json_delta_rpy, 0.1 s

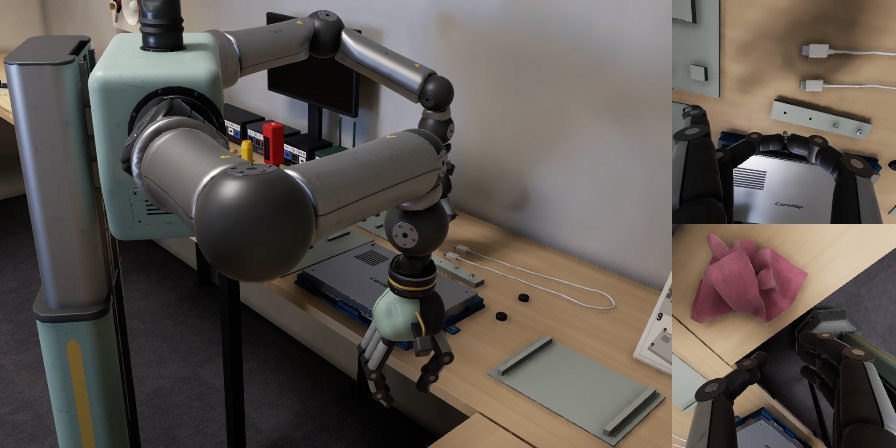R 356 -378 951, 0 -1 -100, -100 0 0, 36, tips 0 -28 145, 23 26 146, 0 26 147, -23 26 147. L 593 272 863, 1 0 -100, 64 -77 0, 3, tips 0 12 130, 23 -91 138, 0 -8 131, -23 -90 139. Base. Camera 124 -1101 1532, 17 89 -42, 98 -17 2

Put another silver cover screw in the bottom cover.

{"right": {"position": {"x": 0.9, "y": -0.4, "z": -0.5}}, "left": {"position": {"x": 0.8, "y": -0.4, "z": -0.4}, "grip": 0.00}, "base": {"forward": -11.5, "left": 2.8, "turn_left": 0.0}}
